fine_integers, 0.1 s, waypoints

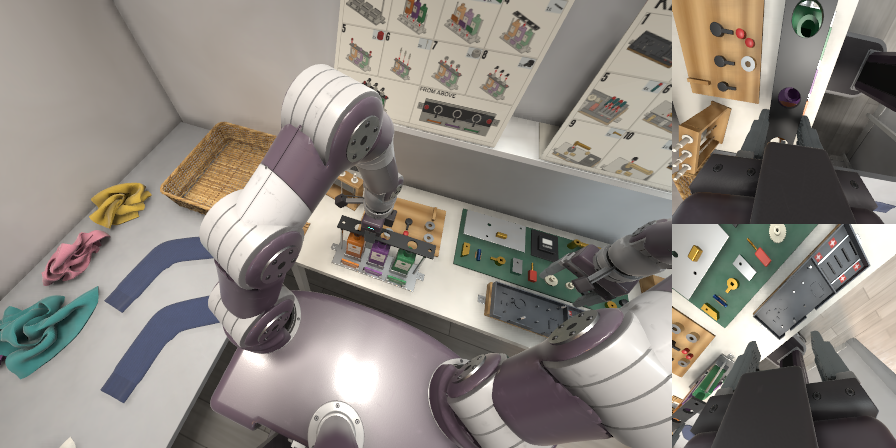R 375 -394 216, 0 1 -100, -53 -85 -1, 74. L 379 61 175, 6 0 -100, -100 0 -6, 41. Base. Camera 4 23 827, 47 19 -86, 36 -93 0
37523,-39418,21560,-30098,8715,-10,7375,37927,6148,17492,-21960,21933,-667,4102,0,0,0

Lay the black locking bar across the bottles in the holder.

37628,-39430,21517,-30112,8716,-59,7375,37419,6329,16453,-21999,21968,-553,2975,19,61,4
